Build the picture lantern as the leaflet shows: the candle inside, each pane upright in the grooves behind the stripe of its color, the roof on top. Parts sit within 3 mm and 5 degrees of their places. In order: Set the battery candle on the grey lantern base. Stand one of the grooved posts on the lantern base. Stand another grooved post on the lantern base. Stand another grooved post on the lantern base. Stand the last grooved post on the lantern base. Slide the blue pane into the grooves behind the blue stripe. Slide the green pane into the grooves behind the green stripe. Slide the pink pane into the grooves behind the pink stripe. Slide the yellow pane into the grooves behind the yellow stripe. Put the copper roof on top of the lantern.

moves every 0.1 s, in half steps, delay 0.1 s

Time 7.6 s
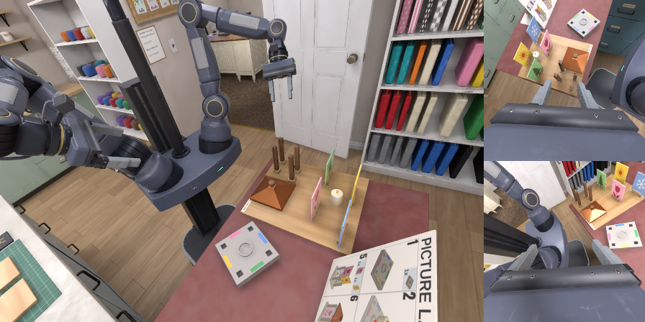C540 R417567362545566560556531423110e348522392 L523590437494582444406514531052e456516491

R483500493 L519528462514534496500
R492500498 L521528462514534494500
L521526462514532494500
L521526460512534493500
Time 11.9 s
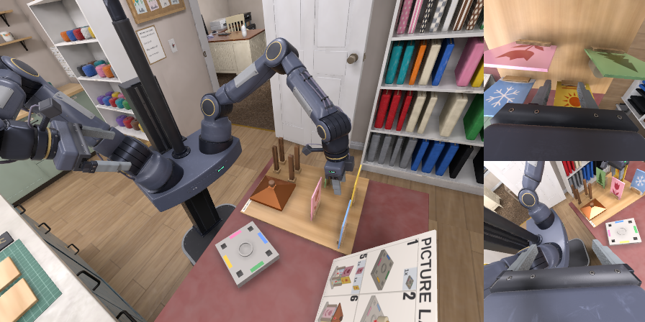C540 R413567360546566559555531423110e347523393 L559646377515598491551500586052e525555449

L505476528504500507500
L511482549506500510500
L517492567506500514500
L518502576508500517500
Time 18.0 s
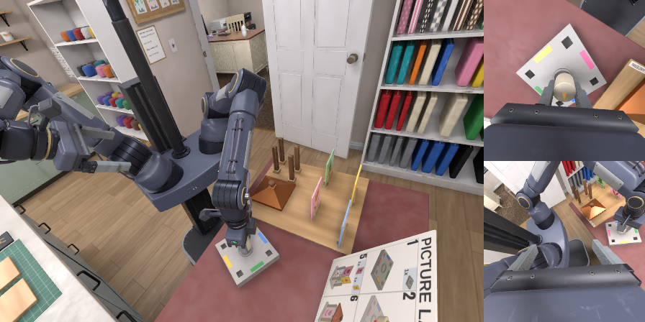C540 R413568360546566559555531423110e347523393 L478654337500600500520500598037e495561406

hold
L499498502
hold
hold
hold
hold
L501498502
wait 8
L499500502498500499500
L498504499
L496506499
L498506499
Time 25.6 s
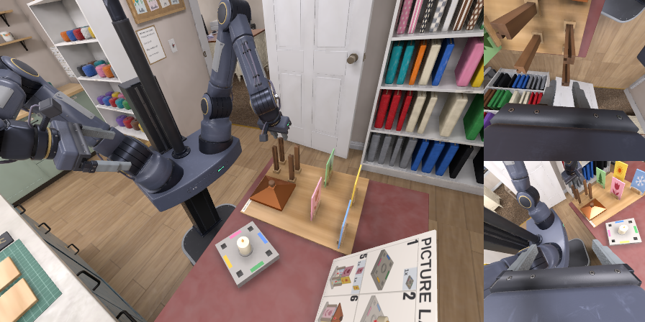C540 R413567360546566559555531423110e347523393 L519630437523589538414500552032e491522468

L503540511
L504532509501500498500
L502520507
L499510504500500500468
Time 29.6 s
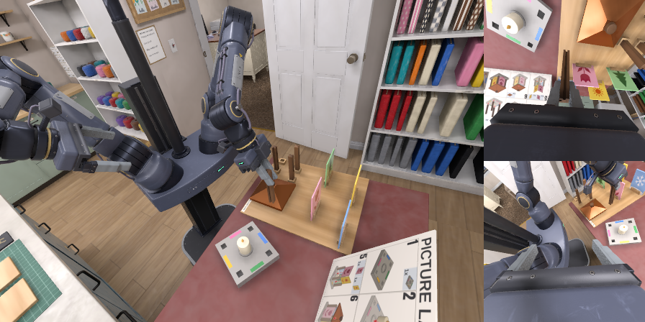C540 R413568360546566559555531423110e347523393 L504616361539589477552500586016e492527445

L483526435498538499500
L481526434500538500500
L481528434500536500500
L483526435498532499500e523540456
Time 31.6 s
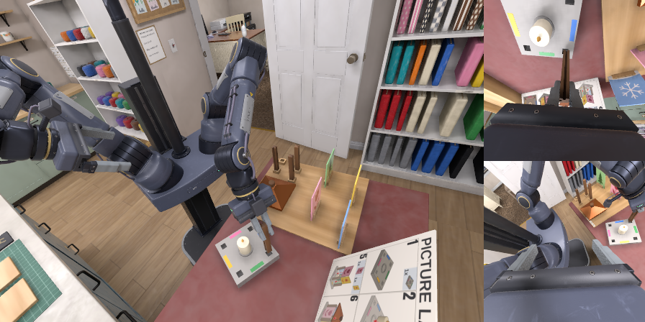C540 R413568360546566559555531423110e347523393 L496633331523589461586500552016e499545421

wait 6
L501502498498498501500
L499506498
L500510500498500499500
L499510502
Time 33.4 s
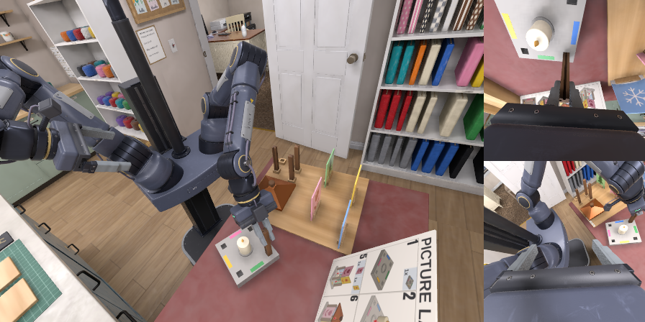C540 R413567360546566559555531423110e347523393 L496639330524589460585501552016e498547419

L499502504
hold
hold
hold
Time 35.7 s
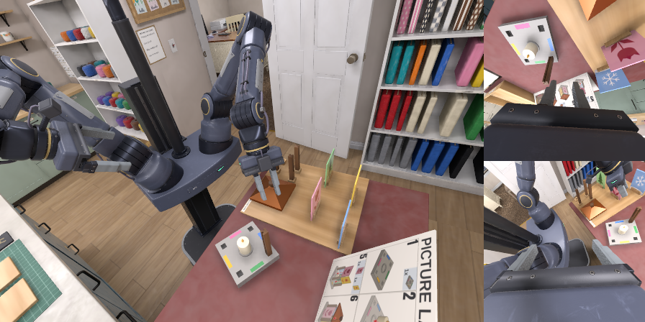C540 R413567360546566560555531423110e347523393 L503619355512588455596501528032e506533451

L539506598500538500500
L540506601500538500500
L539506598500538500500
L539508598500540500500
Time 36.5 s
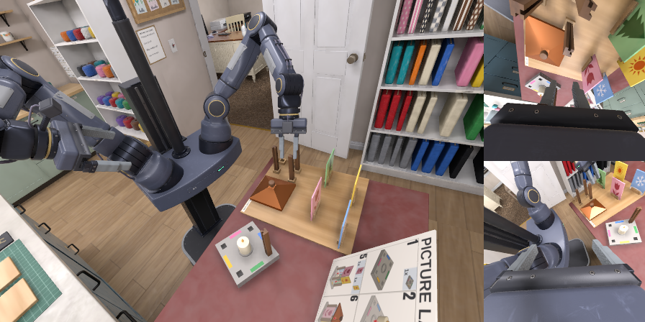C540 R414567360546566559555531423110e347523393 L523622399485589456595500468032e513543498

L537506591500530500500
L532508578500522500500
L524514556502514501500
L516518540502506501500
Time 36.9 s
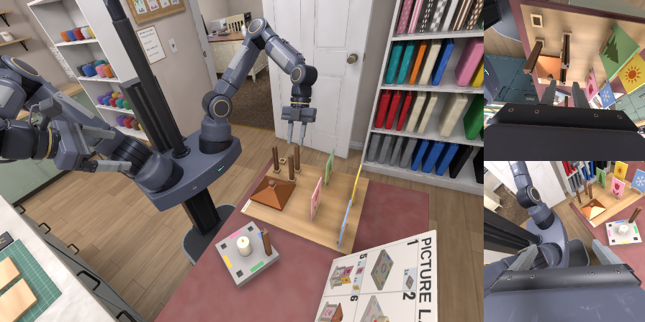C540 R414567360546566559555531423110e347523393 L530623417477588460586500449032e512547508

L507520519500502500500
L500514506
L498506501
hold
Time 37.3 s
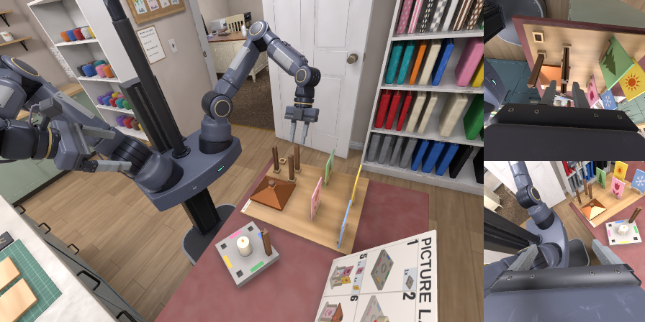C540 R414567360546566559555531423110e347523393 L532627421476588460585500448032e512549510

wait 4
L498500499
hold
L498498499
L498498499
hold
hold
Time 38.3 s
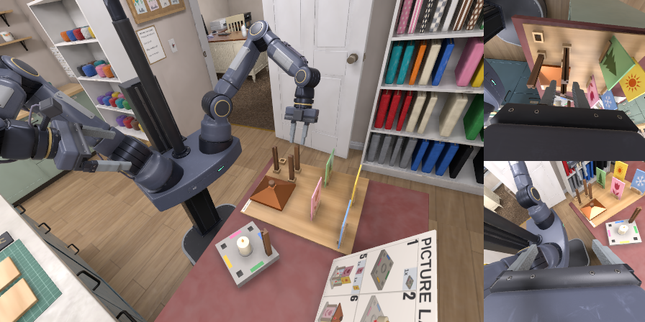C540 R414567360546566559555531423110e347523393 L532627420476589460585500448032e513549509

L498506499
L497516497
L495530495
L494540492e524526496
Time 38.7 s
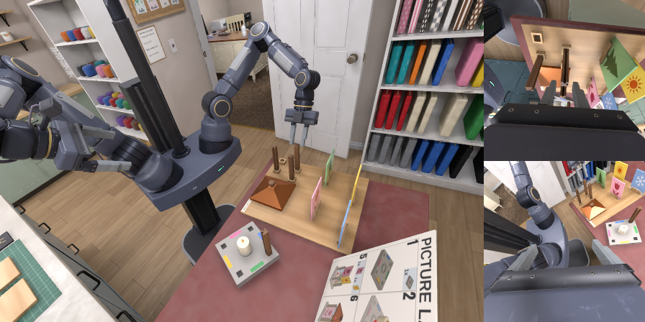C540 R414567360546566559555531423110e347523393 L532630420476589460585500448032e513550509

L494542492
L495534495
L495522496
L496510499500500500469
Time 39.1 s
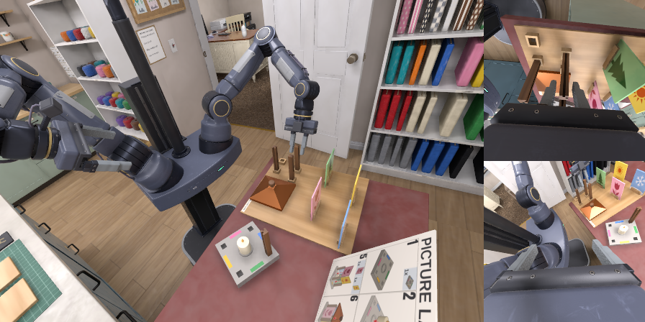C540 R414567360546566559555531423110e347522393 L531638418476589460585500448032e518555508

L498504499
L500502500
hold
L498500501
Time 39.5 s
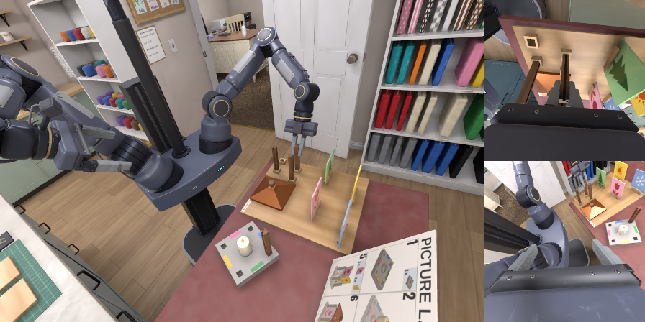C540 R414567360546566559555531423110e347522393 L531639418476588460585500448016e519556508

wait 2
L498494501
L498484501
L498466499
L498448499
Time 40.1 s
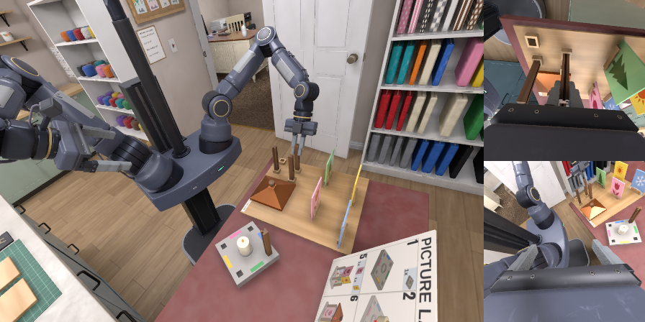C540 R414567360546566559555531423110e347522393 L531637418475589460585500448016e517553508

L498430501
L498414499
L497402495500498500500
L491400487500494500500e462458494
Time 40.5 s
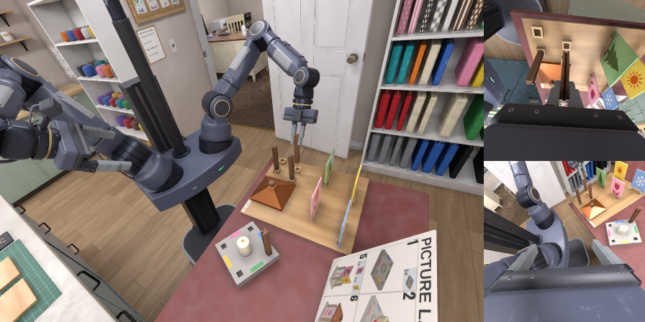C540 R414567360546566559555531423110e347522393 L531621418476589460585500448016e510545508

L483404470500486500500e463458483
L474410453500480500500
L462428435500478500500
L455448423500476500500
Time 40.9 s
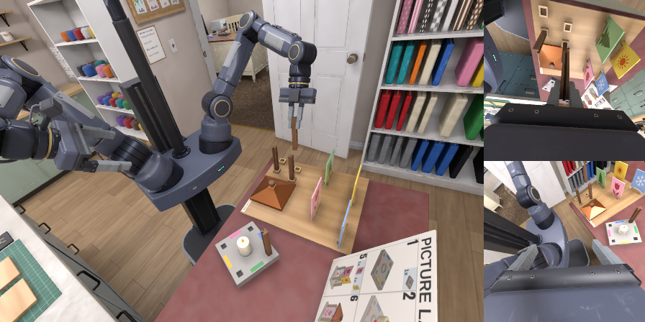C540 R414567360546566559555531423110e347523393 L528603412480589459590500456016e503537504

L453466414499474502500
L451480409498472499500
L449494407498472499500
L449502409498474499500
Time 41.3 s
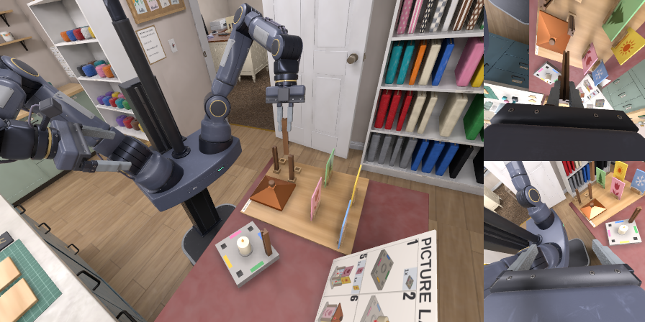C540 R414567360546566559555531423110e347523393 L517595394488589456597500474016e501531494

L450510411500474500500
L450516411500474500500e527506418
L450522411498474499500e522508413
L449524409498472499500e514508404
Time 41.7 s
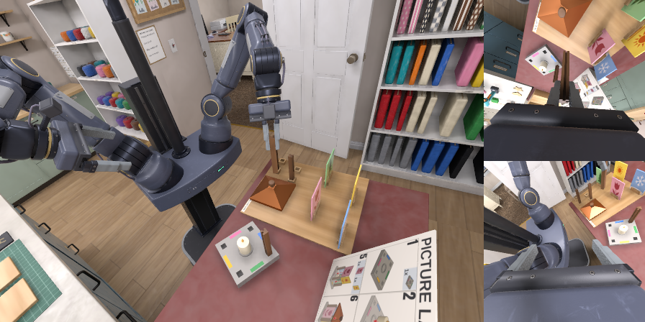C540 R413567360546566559555531423110e347523393 L505597372498589454600501496016e507531473

L450524411498472499500
L451526414501474498500
L449526413501474498500
L451526414498474499500
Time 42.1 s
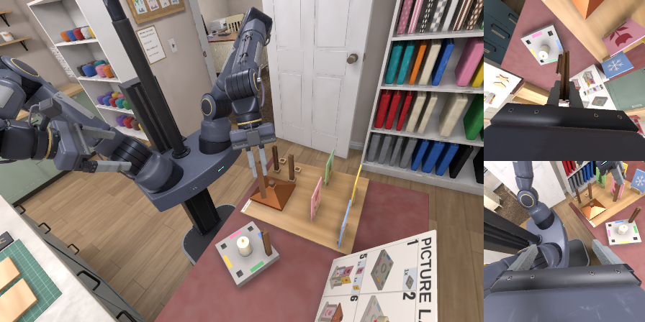C540 R413567360546566559555531423110e347523393 L494603352507589455599500516016e505533450

L451528416498474499500
L453532416498474499500e465528395
L453540416501472498500e459536393
L457548422501472498500
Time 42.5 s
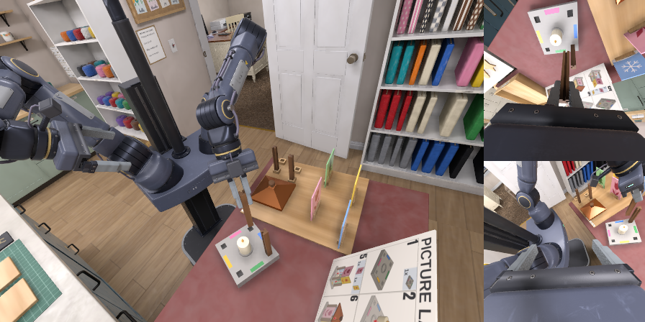C540 R413567360546566559555531423110e347523393 L484608336515589456594501533016e500536433

L462556433498478499500
L471560448498484499500
L482560466500488500500
L489558478500492500500
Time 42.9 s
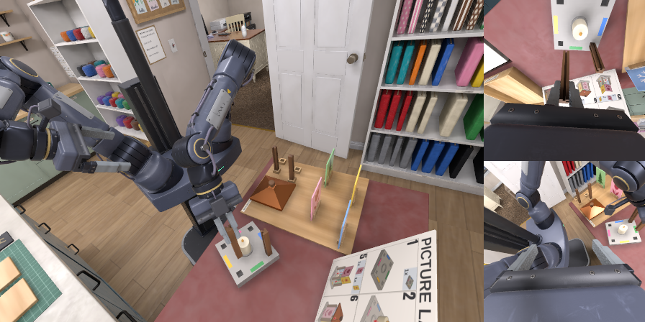C540 R413568360546566559555531423110e347523393 L475620321522589460587500549016e489545415

L493552488
L497540495
L499526502
L499516504
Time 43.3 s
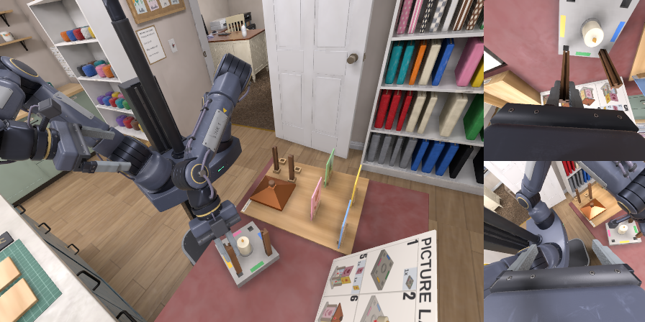C540 R413568360546566559555531423110e347523393 L473631317524589461586500552016e486550408

L501508504
hold
hold
hold
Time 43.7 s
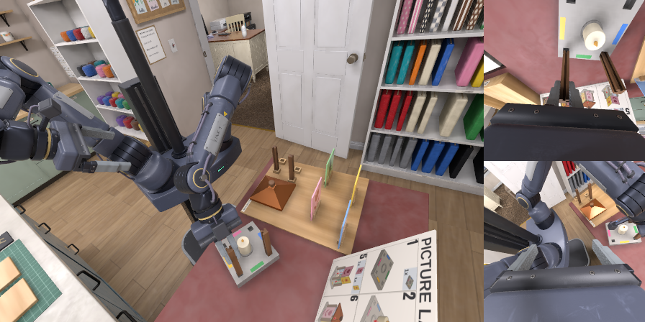C540 R413568360546566559555531423110e347523393 L474633317524589461586500552016e486551408

hold
hold
L501498504
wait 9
L498502501502498501500
L498506501
L498508501
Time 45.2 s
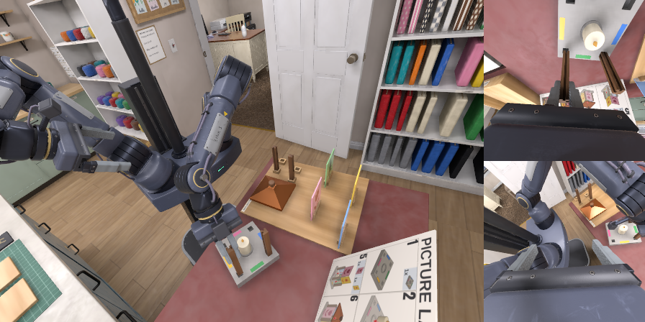C540 R413567360546566559555531423110e347523393 L473634317524589462585500552016e486552407

L501506502
L501508504
L499508504
L499508502
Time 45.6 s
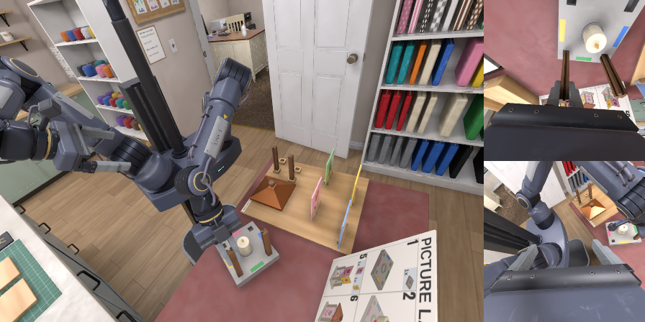C540 R413568360546566559555531423110e347523393 L473635317524589462585500552016e486552407

L499510502
L501510502
L499508504e507510498
L501508504e507510498
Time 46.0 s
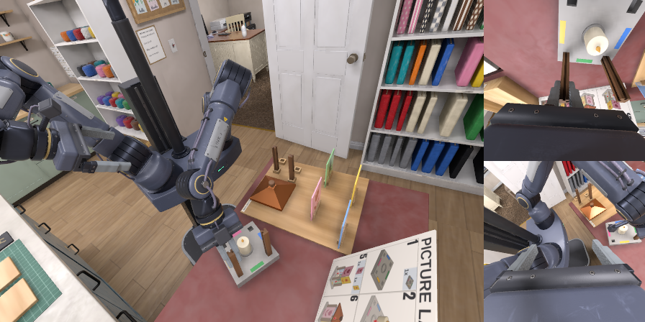C540 R413568360546566559555531423110e347523393 L473638317524589462585500552016e486553406

L501508502
hold
hold
L499498504500500500516
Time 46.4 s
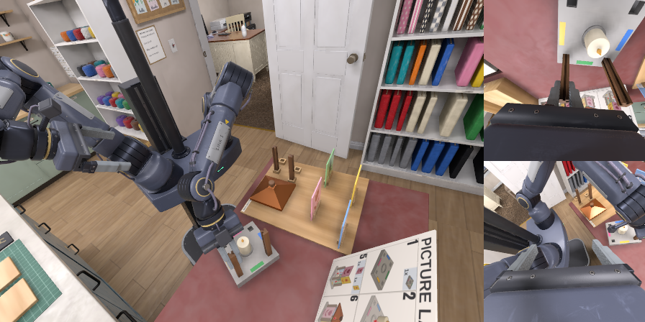C540 R413568360546566559555531423110e347523393 L473639317523589462585500552016e487554406

hold
hold
hold
hold
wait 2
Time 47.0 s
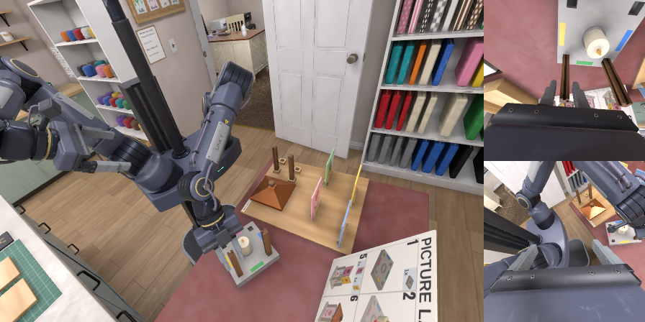C540 R413568360546566559555531423110e347523393 L473639317524589462585500552032e487554406

L499492504
L498480506
L498460508
L495444511
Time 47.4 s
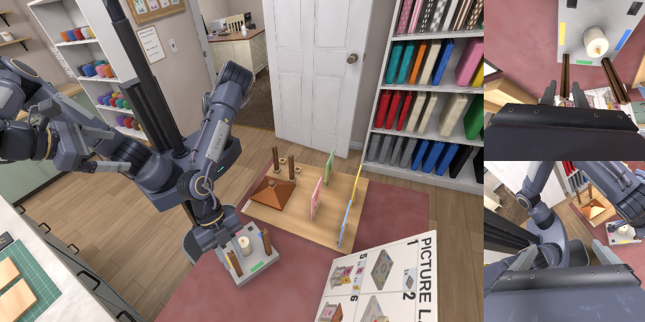C540 R413568360546566559555531423110e347523393 L473638317524589462585500552032e487553406

L498440516
L502446523500502500500
L514460539500506500500
L530478556500512500500
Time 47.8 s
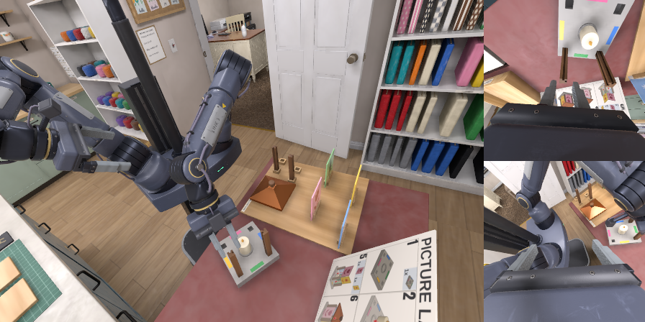C540 R413568360546566559555531423110e347523393 L473625321523589461586500551032e489545414

L542488574500522500500e557468572
L549496586500530500500e567472587
L552498589500534500500
L551500593500536500500
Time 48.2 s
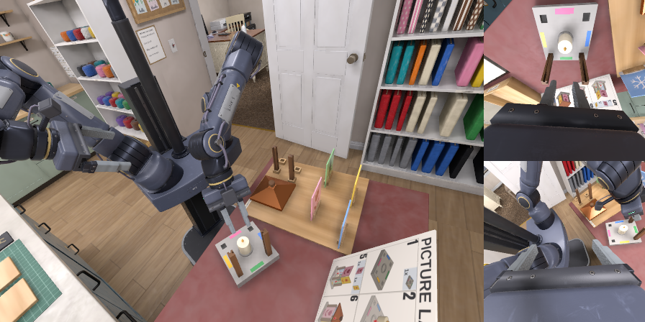C540 R413567360546566559555531423110e347523393 L481623335517589458592500538032e498540426

L551498593499536502500
L551500593499536502500
L551500593500536500500
L551500593502536501500e541512605
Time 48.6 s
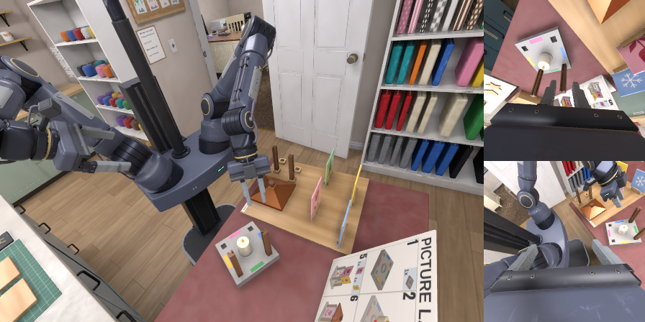C540 R413567360546566559555531423110e347523393 L494623357504589454600500509032e511537454

L551498591502536501500e539520604
L551500591500536500500e531524606
L551500593500536500500
L552500596500538500500
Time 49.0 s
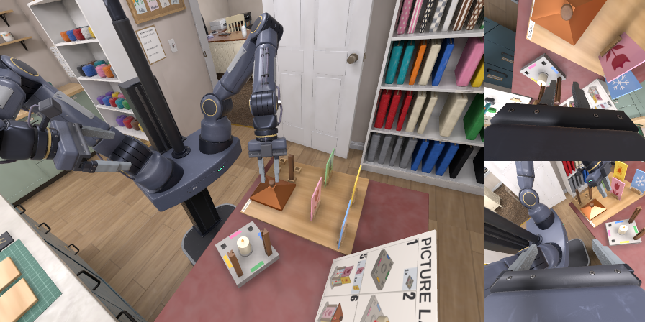C540 R413567360546566559555531423110e347523393 L504623373494589455599500486032e517540471

L551500593500538500500
L551500591499536502500e511542588
L547500586501530502500e504538576
L541500576502522501500e498528560
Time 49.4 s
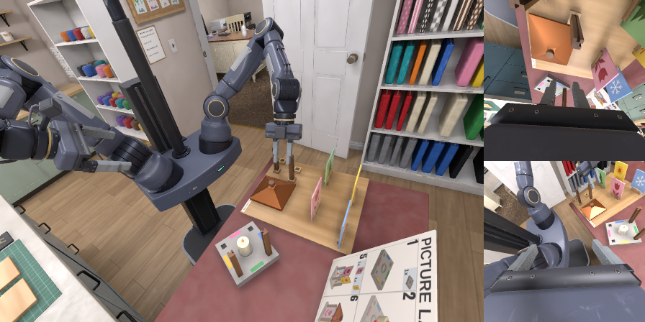C540 R413567360546566559555531423110e347523393 L516623394481589458591500459032e519547492

L533506561500514500500
L525512544500508500500
L516516525
L506516510
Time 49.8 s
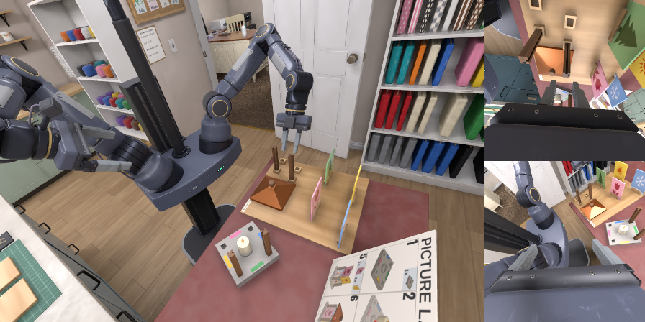C540 R414567360546566559555531423110e347523393 L523625407476589460586500448032e519552503

L499510502
hold
hold
hold
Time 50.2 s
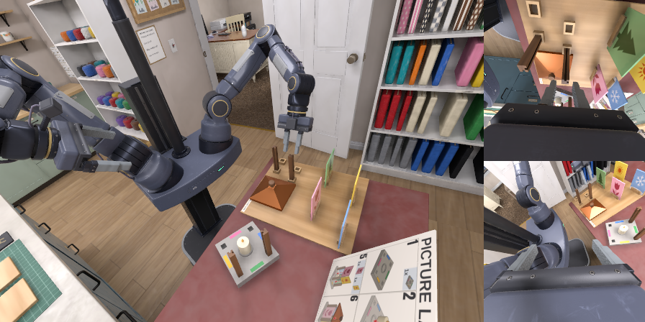C540 R414567360546566559555531423110e347523393 L524627408476589461586500448032e519553504

hold
hold
L498500499
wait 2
L496506499
L495516496
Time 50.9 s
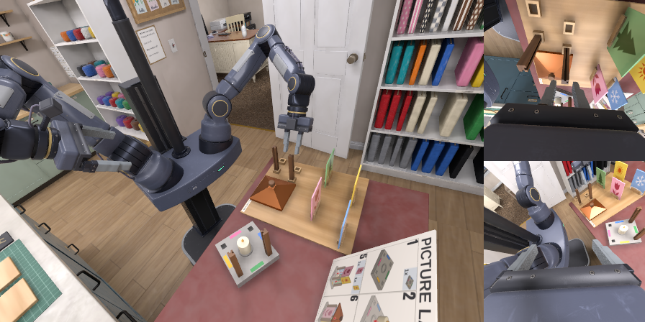C540 R414567360546566559555531423110e347523393 L524627408476589461586500448032e519553503

L495532495
L496542493
L494540492
L493532494
